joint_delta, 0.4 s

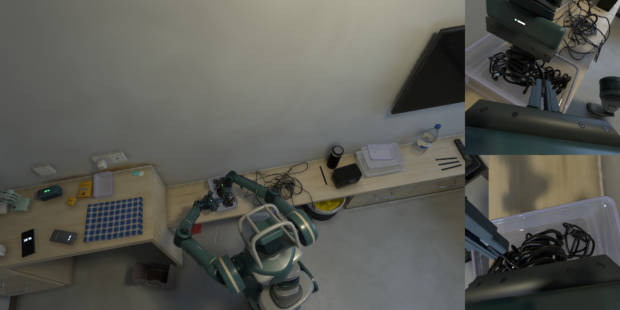R joints 56 2 -50 40 63 -68 -56, 603 -6 57, 9 46 -88, 98 -21 0, 0. L joints 84 22 -127 68 -6 31 82, 542 17 92, 8 -76 -65, -99 -10 0, 7. Torso joints 155. Base. Camera -224 236 1998, 46 -21 -86, -51 -86 -7

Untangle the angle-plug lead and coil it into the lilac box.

R503530491554512477526500 L498493500486500507502494 B500500500
